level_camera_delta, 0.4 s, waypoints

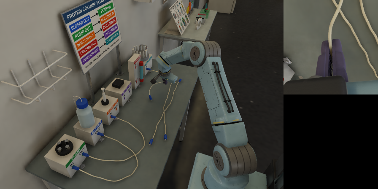R 134 753 1022, 9 96 26, 77 10 -62, 3. Base. Camera 821, -1 64 77, 100 2 0

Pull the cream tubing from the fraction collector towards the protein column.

R521542516500501492497 B500500500
